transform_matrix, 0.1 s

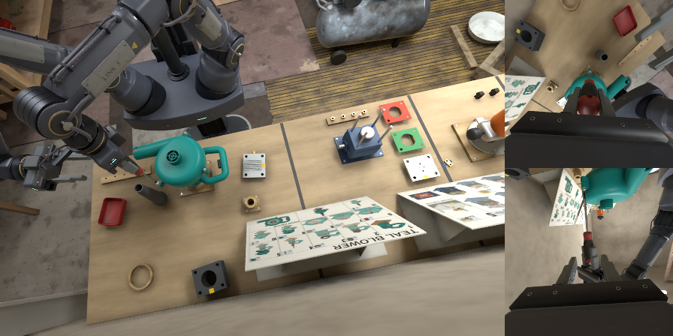R 405 -196 336, 18 98 -7, -98 18 -1, 45. L 430 -71 350, 1 0 -100, -80 -59 -1, 31. Base. Camera 714 242 888, -36 -3 -93, 19 98 -10
right matrix: -0.004 -0.983 0.181 0.405 -0.068 0.181 0.981 -0.196 -0.998 -0.008 -0.067 0.336; gripper: 0.045
left matrix: 0.595 -0.804 0.007 0.430 -0.804 -0.595 -0.001 -0.071 0.005 -0.005 -1.000 0.350; gripper: 0.031
base: 0.000 0.000 0.000

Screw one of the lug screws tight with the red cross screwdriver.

right matrix: -0.004 -0.983 0.181 0.405 -0.068 0.181 0.981 -0.196 -0.998 -0.008 -0.068 0.336
left matrix: 0.600 -0.800 0.006 0.430 -0.800 -0.600 -0.001 -0.070 0.004 -0.004 -1.000 0.342; gripper: 0.000
